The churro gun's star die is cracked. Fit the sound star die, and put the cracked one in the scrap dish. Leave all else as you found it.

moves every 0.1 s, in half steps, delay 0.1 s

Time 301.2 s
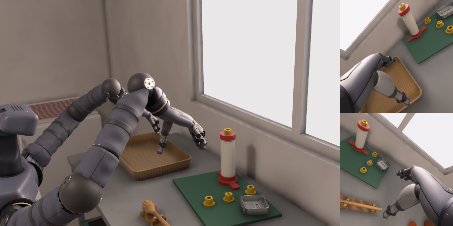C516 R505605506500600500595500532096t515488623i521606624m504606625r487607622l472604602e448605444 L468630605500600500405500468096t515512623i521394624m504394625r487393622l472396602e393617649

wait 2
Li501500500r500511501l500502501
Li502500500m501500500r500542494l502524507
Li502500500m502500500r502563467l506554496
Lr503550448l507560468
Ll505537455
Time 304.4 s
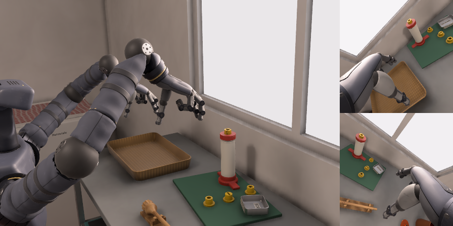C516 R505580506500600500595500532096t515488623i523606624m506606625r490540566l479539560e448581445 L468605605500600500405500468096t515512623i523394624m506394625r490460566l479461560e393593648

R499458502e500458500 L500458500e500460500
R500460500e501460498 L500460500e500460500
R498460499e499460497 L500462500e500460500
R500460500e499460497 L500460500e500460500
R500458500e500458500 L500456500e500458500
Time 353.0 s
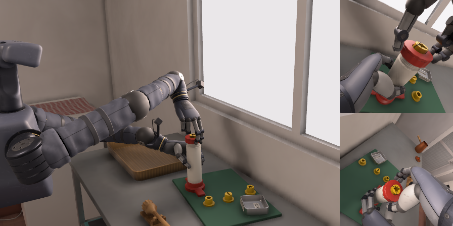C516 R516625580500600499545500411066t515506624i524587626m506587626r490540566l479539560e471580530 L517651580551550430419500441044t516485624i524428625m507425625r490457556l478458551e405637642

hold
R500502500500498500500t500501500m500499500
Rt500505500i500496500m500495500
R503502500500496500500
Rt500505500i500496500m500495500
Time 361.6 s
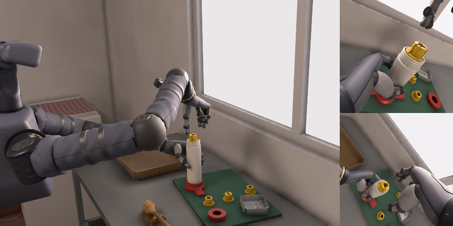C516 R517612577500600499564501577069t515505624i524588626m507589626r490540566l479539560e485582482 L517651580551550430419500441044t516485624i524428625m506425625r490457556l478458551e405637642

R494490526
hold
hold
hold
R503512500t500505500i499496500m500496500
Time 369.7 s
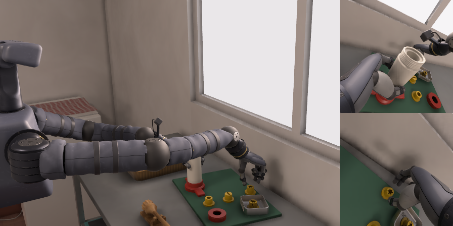C516 R566665566500600500590500545038t515521624i523573626m506574626r490541565l479539559e486608502 L517651580551550430420500441044t515485624i524428625m506425625r490457556l478458551e405637642

R500524500
R502522501
R502514501
hold
hold
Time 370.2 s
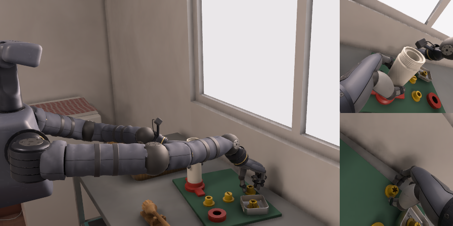C516 R566671566500600500589500545038t515521624i523573626m506574626r490541565l479539559e485612503 L517651580551550430420500441044t515485624i524428625m506425625r490457556l478458551e405637642

hold
R502500501498498499500t500506500i500494500m500495500
R502500501500496500500
R500502503500496500500i500494500m500494500
R500502500500496500500t500504500i500494500m500494500
R500502500500496500500t500504500i500494500m500494500
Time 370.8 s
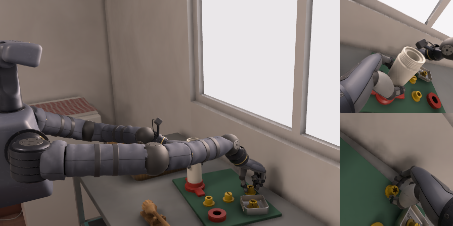C516 R566671567500600500588500547026t515526624i523567626m506568626r490541565l479539559e485612503 L517651580551550430420500441044t515485624i524428625m506425625r490457556l478458551e405637642

R500500500500496500500t500504500i500494500m500494500
R502502501500496500500t500499500i500499500m500494500
R502498501500496500500t500502499i500497499m500499499
R500480500t501509498i499495498m500498498l500500499
R500456500t501514497i499494498m500497498r500500497l500500497
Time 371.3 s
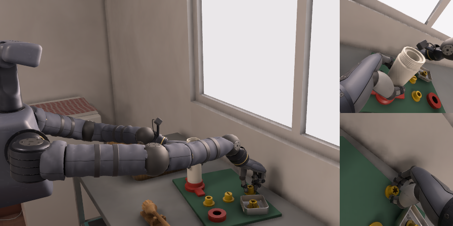C516 R566671567501600500587500550022t515526625i524563626m506562626r490541565l479539559e485612503 L517651580551550430420500441044t515485624i524428625m506425625r490457556l478458551e405637642

R493436502e507460480
R483426504i499493498r500500497l501500497e509452474
R467420508t501511497m500495498r500500497l501501498e509448468
R453418512l501501498
R447418516t501513497i499492498r500500497l500500498
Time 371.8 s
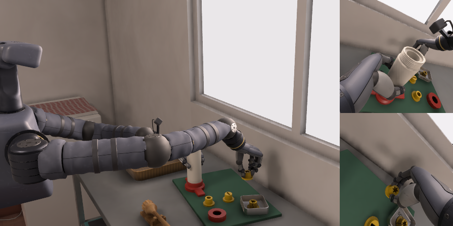C516 R561652568501600500587499550019t515528624i524563626m507562625r491540561l479540555e487599494 L517651580551550430420500441044t515485624i524428625m506425625r490457556l478458551e405637642

R446420514t502514496i499491498m499494498l500500498
R447420516t502515496r499501497l500500498
R447420516l500501498
R445420516i498491497e494450495
R445422516499498502500
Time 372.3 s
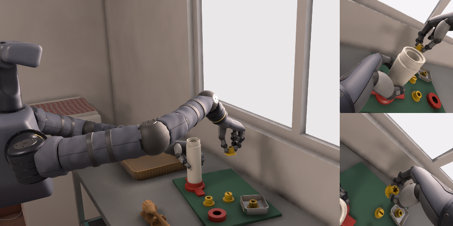C516 R546629572501600500587499550019t515529624i524563626m506562625r490541557l479541552e486586488 L517651580551550430420500441044t515485624i524428625m506425625r490457556l478458551e405637642

R435432518r500501499l500501499
R424448522
R417476524
R415500523
R432514518e497490500
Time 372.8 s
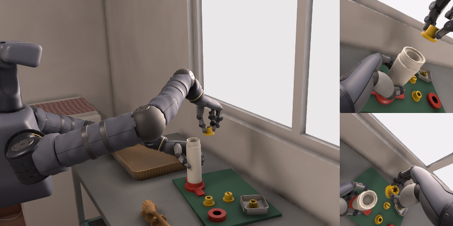C516 R525616578501600500586499551019t515529624i524563626m506562625r490542556l478542551e485579487 L517651580551550430420500441044t515485624i524428625m507425625r490457556l478458551e405637642

R451518514
R475512508
hold
R502502501
hold
hold
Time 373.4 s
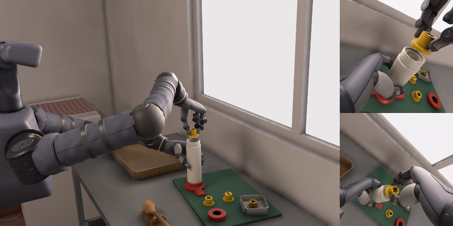C516 R516619580501600500586500551019t515529624i524563626m506562625r490542556l478542551e484578487 L517651580551550430420500441044t515485624i524428625m507425625r490457556l478458551e405637642

hold
R502510501503500503500
R502518501505500504500
R503520500
R503516500502498501500
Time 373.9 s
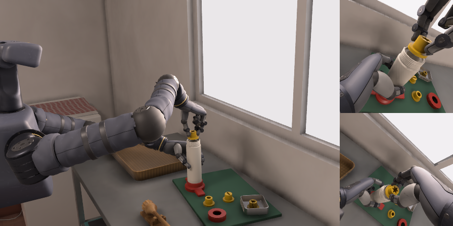C516 R516621580499600502586500551019t515529624i524563626m506562625r490542556l478542551e485580487 L517651580551550430420500441044t515485624i524428625m507425625r490457556l478458551e405637642

R502510501500484500500
R502506501500470500500
R503506500500464500500
R501506498500464500500
R500506500500464500500e502510486
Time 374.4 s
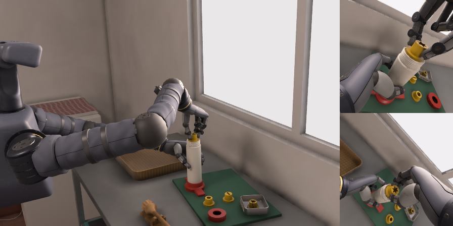C516 R517623580498600501573500568019t515529624i524563626m506562625r490542556l478542551e486584484 L517651580551550430420500441044t515485624i524428625m507425625r490457556l478458551e405637642

R500506503500464500500
R500504503498464499500
R500504500498466496500
R500504500500478497500
hold
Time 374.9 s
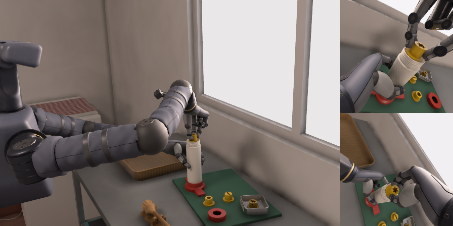C516 R516624580500600501546499589019t515529624i524563626m506561625r490542556l478542551e486587482 L517651580551550430420500441044t515485624i524428625m507425625r490457556l478458551e405637642

hold
Rt501511497i499493498m500496499r500501499
R502502501t500504499i500498499m500499499r500501500
R502498501t500499500i500501500m500501500r500499500
R502492501t500498500i500502500m500502500r500499500
R501472498t500497500i500503500m500503500
R505454491t500496500i500504500m500504500
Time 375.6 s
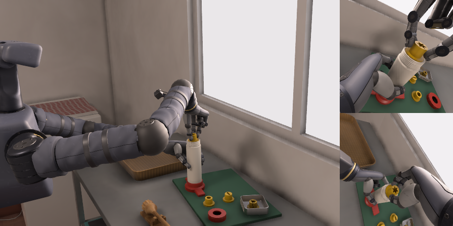C516 R516623581500600500546500589022t515527625i524564626m506563625r490542556l478542551e486587482 L517651580551550430420500441044t515485624i524428625m507425625r490457556l478458551e405637642

R514460462500504500500t500489500i499512500m500512500r500499502l500498504
R522480427499508502500t500483500i499518500m500519500r500499506l500499503e494492445
R528508408499510502500t500487500r500499505l501498506e491504424 Lt505454483i497522493
R529534407500510500500e489518420
R527558418500510500500r500500502l500500503
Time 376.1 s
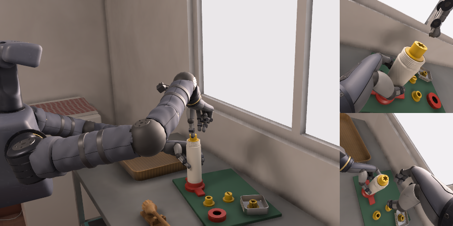C516 R521618564500600500551500586058t515510625i523583626m506583625r490540562l479539556e484586467 L517651580551550430420500441044t515485624i524428625m507425625r490457556l478458551e405637642

R524572429500510500500r500500502l500500502
R522580434499510502500r500500502l500500502
R521584439500510500500r500500502
R519586440500510500500r500500502
R521586439500510500500r500500502e481526455
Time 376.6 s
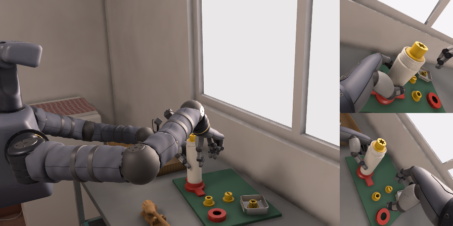C516 R527636547500600500558500581061t515509625i523584626m506584625r490540564l478539559e481595454 L517651580551550430419500441044t516485624i524428625m507425625r490457556l478458551e405637642

R521584439500510500500
R518580442500508500500
R514568452499506502500
R513548466500506500500
R507526482
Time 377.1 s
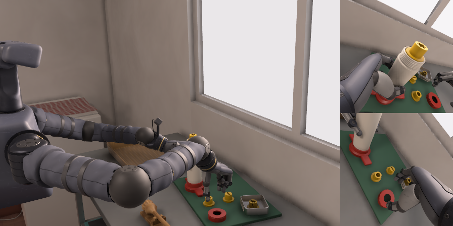C516 R532659530499600500565500576061t515509625i523584626m506584625r490540566l479539559e475603442 L517651580551550430419500441044t516485624i524428625m507425625r490457556l478458551e405637642

hold
hold
hold
hold
R502514501t500496500i500505500m500505500
R502528501t500494500i500506500m500507500
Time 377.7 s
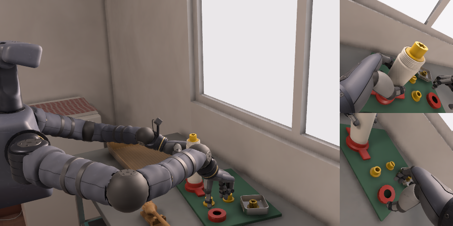C516 R532661528500600501566500575061t515509625i523585626m506584625r490540566l479539559e475604442 L517651580551550430419500441044t516485624i524428625m507425625r490457556l478458551e405637642

R501536498
R501534498
R500530500
R502526501
R502524501
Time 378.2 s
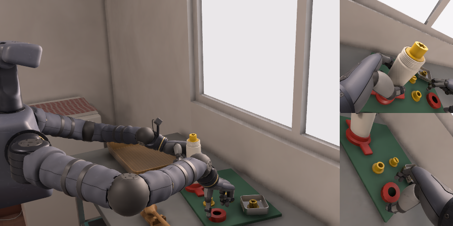C516 R532670528500600501566500575073t515503625i523590626m506591625r490540566l479539559e475607443 L517651580551550430419500441044t516485624i524428625m507425625r490457556l478458551e405637642

R500522500
R500512500498500499500
hold
hold
hold
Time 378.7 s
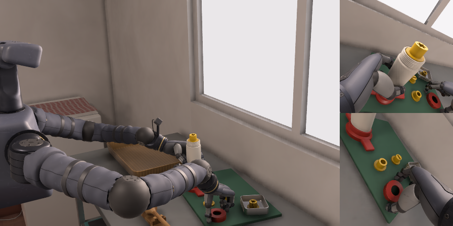C516 R532673528500600500566500575073t515503625i523590626m506591625r490540566l479539559e476608443 L517651580551550430419500441044t516485624i524428625m507425625r490457556l478458551e405637642

R502502501499498502500t500504500i500497500m500495500
hold
R502500501500496500500t500504500m500495500
Rt500504500i500497500m500495500
R501500498500496500500t500504500m500495500
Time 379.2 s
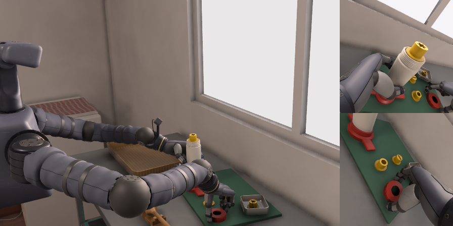C516 R532673528500600500564500577063t515507625i523587626m506585625r490540566l479539559e476608443 L517651580551550430419500441044t516485624i524428625m507425625r490457556l478458551e405637642

R500502500500496500500t500504500i500497500m500495500
R500502500500496500500t500504500i500497500m500495500
R502496501500496500500t500499500i500497500m501500500
R502476501i500496500
R500452503500498500500i500496500e500478497
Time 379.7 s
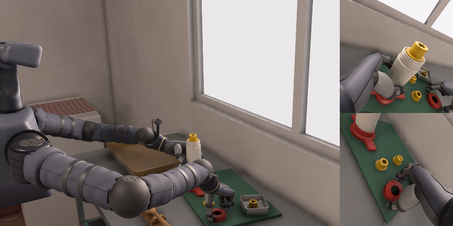C516 R532671528500600500562500579058t515509625i523582626m507582626r490540566l479539559e476608443 L517651580551550430419500441044t516485624i524428625m507425625r490457556l478458551e405637642

R495432512500494500500i500496500e503474503
R492420525500486500500i500499500e506474508
R489416541500478500500t501508499i500498499m499496499r500500499e514476520
R486412554499470502500t501517499i500494499m499492499r500500497l500500497e517472533
R485412558499468502500t501521498i499490499m499490498l501500497
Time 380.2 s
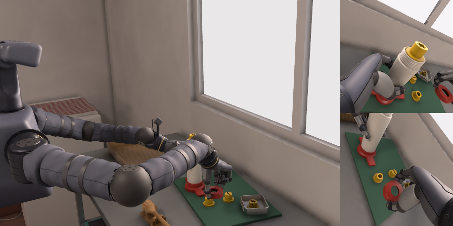C516 R530650536500600500548500588055t515511624i524580625m506580625r490540565l478539559e478600447 L517651580551550430419500441044t516485624i524428625m507425625r490457556l478458551e405637642

R484412560500468500500m500491498r500500497
R482412558502468501500t501521497i499487498m500489497r500500497l501501498
R482414558502466501500m500489498r500500497l501501498
R484414560500466500500r500500497l500500498
R484416562500468500500r500500497l500500498e516462568
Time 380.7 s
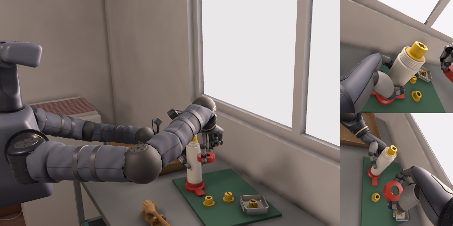C516 R525628550500600500521500598053t515511624i524579625m506579625r490540561l479540555e483595458 L517651580551550430419500441044t516485624i524428625m507425625r490457556l478458551e405637642

R481430568499466502500e512466576
R478450576500464500500i499489499r500501498l500501498e513476587
R474478586500464500500e509486591
R475502589500466500500
R478516576500474500500r499501499l500501499
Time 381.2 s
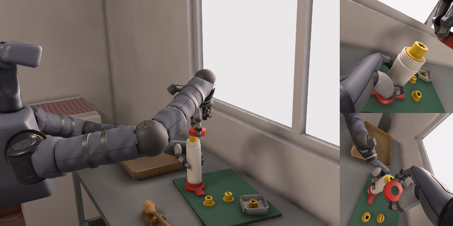C516 R518614573500600500485500599053t515511624i524579626m506579625r491541558l479541552e486587485 L517651580551550430419500441044t516485624i524428625m507425625r490457556l478458551e405637642

R485520555500482500500
R492512528500490500500
Rr500501499
hold
hold
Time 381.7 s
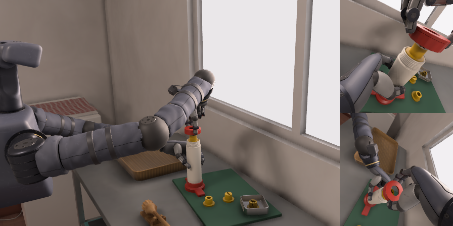C516 R516617581500600500476500597053t515511624i524579626m506579625r490542556l478542551e486589493 L517651580551550430419500441044t516485624i524428625m507425625r490457556l478458551e405637642

R503510500504500498500 Lt503454483
R503520497507500498500
R503526497
R501526498
R502524501
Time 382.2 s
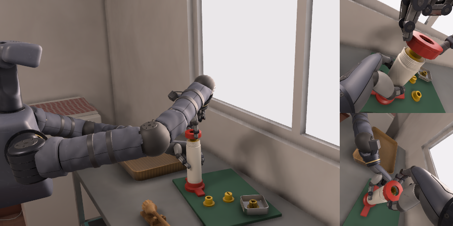C516 R516621580501600503476498597053t515511624i524579626m506579625r490542556l478542551e487592490 L517651580551550430419500441044t515485624i524428625m507425625r490457556l478458551e405637642

R500518503500498500500
R499512502501484498500
R500508500500470500500
R502506501500464500500
R502508501500462500500e497500544
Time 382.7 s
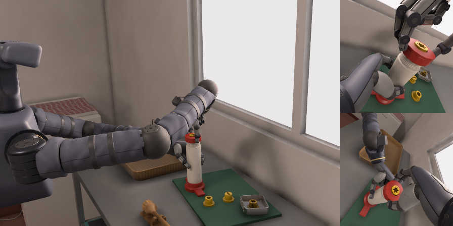C516 R516624580501600504459497591053t515511624i524579626m506579625r490542556l478542551e487595495 L517651580551550430419500441044t515485624i524428625m507425625r490457556l478458551e405637642

R502508501497462500500e491490548
R501504498496462499500e491488558
R501506498494462500500
R500506500494464500500t496521497i499487498m502490498r500501499
R500504497496476499500
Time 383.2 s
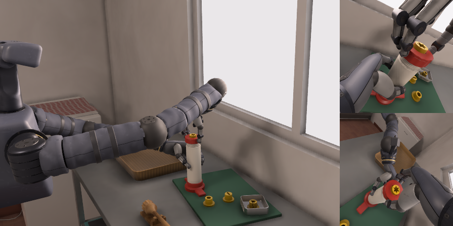C516 R516625581500600501430499572053t522511624i522580626m505578625r490543556l478542551e483593510 L517651580552550431420500440044t516486624i524429625m506426625r490457556l478458551e405638642

R500504497497490500500t490521497
hold
Rt488522496m501492498
R501504496498498499500
R501504496498510499500t487522496
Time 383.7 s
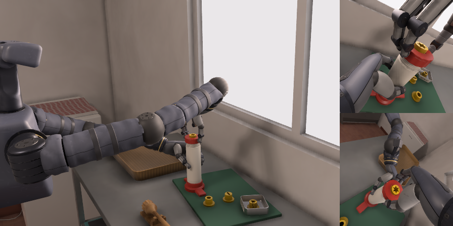C516 R516625581500600501429499570053t519511624i522580625m506578625r490543556l478542551e483592512 L517651580553550431420501440043t517486624i524429625m506426625r490457556l478458551e405638641

R502504494497526500500
R504504495499546502500
R504504498500566500500e518506408
R505506497498584499500t498520497i500488498m501488498
R505504497498598499500t503519498e503474403
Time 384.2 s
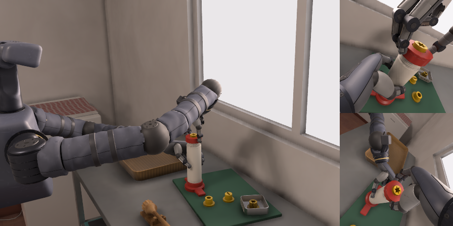C516 R516625581500600500463500593053t507512624i524579625m507581625r490543556l478542551e486594498 L517651580552550431420500440044t517485624i524428625m506425625r490457556l478458551e405638642

R505504497500598500500t505519498i498489499
R504506498500592500500t506520498m499488498
R504506498500590500500e488446471
R503506497500590500500 Lt501454484
R504504495500590500500
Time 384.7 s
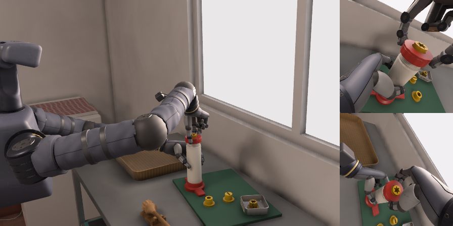C516 R516625581500600500547500588053t512511624i525579625m508580625r490543556l478542551e486584482 L517651580552550430420500441044t516485624i524428625m506425625r490457556l478458551e405637642

R504506498497596500500
R504506498497602500500t503521497i498488498m499489498
R503506497500606500500e483466575
R503506497500610500500
R503504497499610502500e476486603
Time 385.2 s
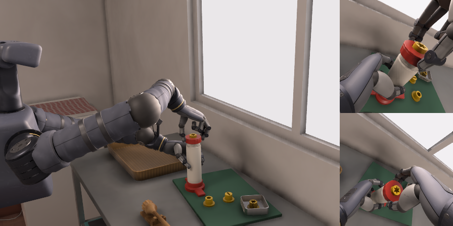C516 R517626580500600501599500515053t514510624i524578625m507579625r490543556l478542551e482572493 L517651580551550430420500441044t515486624i524428625m506425625r490457556l478458551e405637642

R503504497499610502500
R501504498497610500500e465508609
R501504498497608500500
R500504500500592500500t503524497i498491499m500492499
R501504498500568500500e481546563
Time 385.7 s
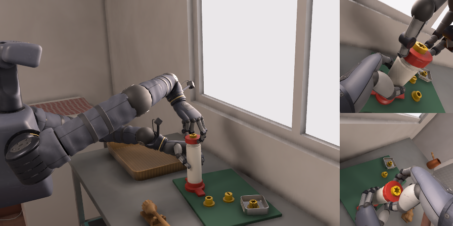C516 R517626580500600500565500424053t513509624i524577625m507578625r490543556l478542551e474573521 L517651580551550430419500441044t515485624i524428625m506425625r490457556l478458551e405637642

R501504498500538500500
hold
Rt505523497
hold
Rt504520498i499492499m499493498
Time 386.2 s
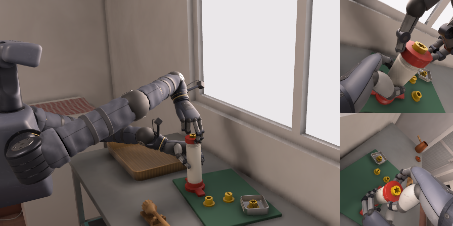C516 R516626580501600500545500411054t514509624i523578625m507578625r490543556l478542551e471579530 L517651580551550430419500441044t515485624i524428625m506425625r490457556l478458551e405637642

R503504500502498501500t501508500i500497500m500497500
R504502501502496501500t499500500i500501500m500501500e505508494
R504502501502492501500t499498500i500502500m501502500e508508491
R503504500500488500500t499498500i500503500m500503500
R502502501500466500500t500497500i500504500m500504500
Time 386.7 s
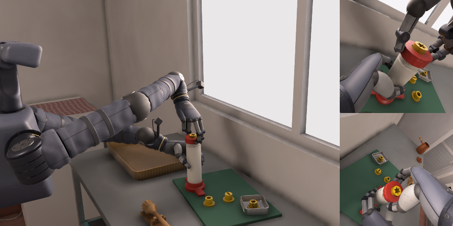C516 R517626580500600500549500413059t514506624i524580625m507580625r490543556l478542551e472580528 L517651580551550430419500441044t515485624i524428625m506425625r490457556l478458551e405637642

R502500501500438500500t500497500i500507500m500507500r500498504l500498502
R501498498500418500500t501499500l501497503
R501500498502408501500t501502500m499503500r500498507l501498505e529472410
R502502501502404501500l500500504
R500500503500404500500r500500504l500500503
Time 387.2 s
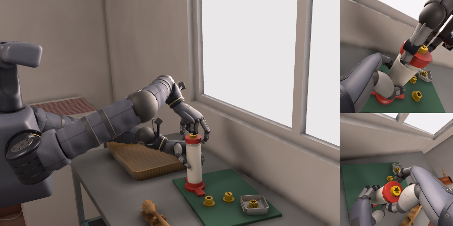C516 R517626580500600500596500471066t515506624i524587625m506587625r490540563l479539556e480574507 L517651580551550430419500441044t515485624i524428625m506425625r490457556l478458551e405637642

R499500502500404500500r500500502
R500500500502404501500r500500502l500500502
R502502501502404501500r500500502
R502502501500404500500l500500502
R502500501500406500500l501500501
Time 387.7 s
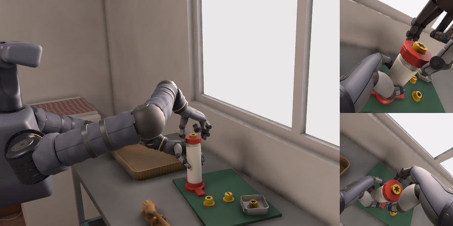C516 R517626580500600499581500558065t515506624i524587625m506587625r490541566l478539559e485581486 L517651580551550430420500441044t515485624i524428625m506425625r490457556l478458551e405637642

R502500501502408501500
R502502501502410501500
R502502501502412501500e506536505
R500502500500410500500
R500500500500406500500 Lt503454484
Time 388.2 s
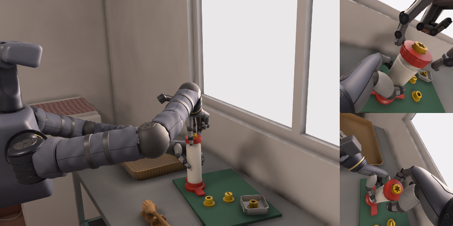C516 R517626580500600500518500598065t515506624i524587625m506587625r490541566l479539560e487589482 L517651580551550430420500441044t515485624i524428625m506425625r490457556l478458551e405637642

R502502501500404500500
R500502503500404500500
R499502502500412500500
R499502502500430500500e475482597
R500500500500454497500
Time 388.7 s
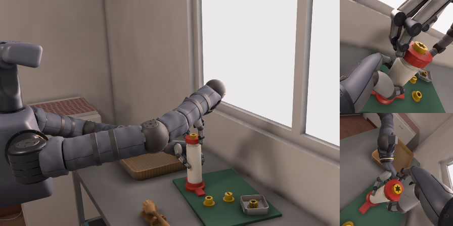C516 R516626580499600501438499578065t515506624i524587625m506587625r490541566l479539560e486595503 L517651580551550430419500441044t515485624i524428625m506425625r490457556l478458551e405637642

R501498498500480497500
hold
hold
hold
R502500501500502500500t500506500i500495500m500495500
R500500503500504500500
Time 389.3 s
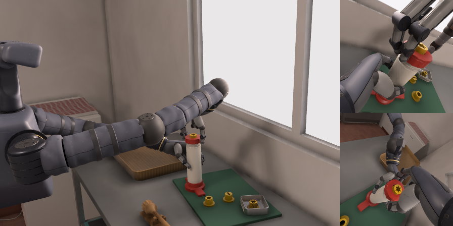C516 R516626580500600500428500569065t515506624i524586625m506586625r490541566l479539560e483592512 L517651580551550430419500441044t515485624i524428625m506425625r490457556l478458551e405637642

R502502501500504500500t500505500i500495500m500495500
R503502500500504500500t500504500i500501500m500501500
R503502500500506500500i500498500m500498500
R503502500500510500500t501511499i499493500m500494499r500500498l500500498
R502502501500516500500t501518498i499489499m500489498r500500497
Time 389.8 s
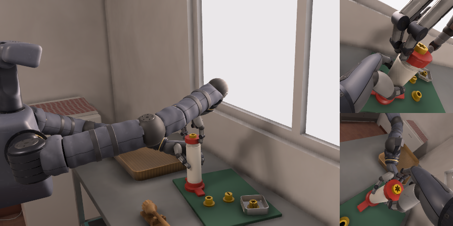C516 R516626580500600500431500572056t515512624i524583625m506583625r490541566l479539559e484593509 L517651580551550430419500441044t515485624i524428625m506425625r490457556l478458551e405637642

R502502501500528500500t501519497i499489499l501500497
R503502500500554500500t501520497i499488499m500489498r500500497e518500423
R506502500500578500500r500500497l501500498
R503502500500592500500r500500497l500500498
R503502500500596500500r500500497l500500498
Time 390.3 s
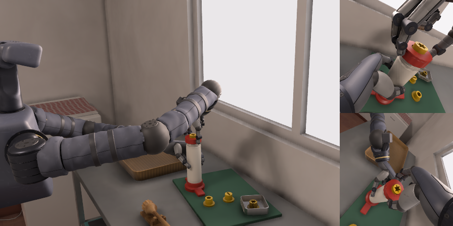C516 R517626580500600500472500596053t515513624i524581625m506582625r490540561l479539556e487593490 L517651580551550430419500441044t515485624i524428625m506425625r490457556l478458551e405637642

R503502500500592500500e494458440
R504502501502590501500r500501497l500501498
R504502501502588501500
R503502500500588500500
R504502501500590500500t501521497r499501498l500501499
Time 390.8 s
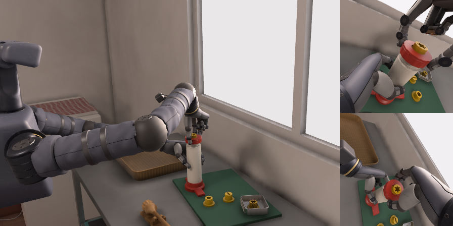C516 R516626580500600500547500588053t515513624i524581625m506581625r491541558l479540553e486583482 L517651580551550430419500441044t515485624i524428625m506425625r490457556l478458551e405637642

R506502500500596500500e487456546
R506502500500602500500
R504502498500606500500
R504502498499608502500i498490499r500501499l500501499e479480595
R504502498497606500500
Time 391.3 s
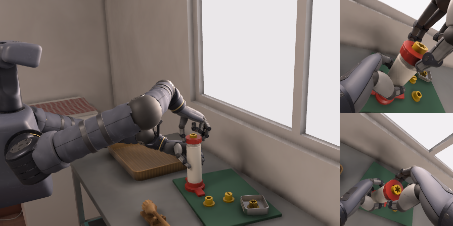C516 R517626580500600501599500517053t515512624i524580625m506580625r490542556l478541552e482573495 L517651580551550430419500441044t515485624i524428625m506425625r490457556l478458551e405637642

R504502498497606500500
R503502497499606502500e470518603
R503502497499604502500t502523497i499492499m500493499 Lt504454483m499523492
R501502498498586499500
R500502497499562502500
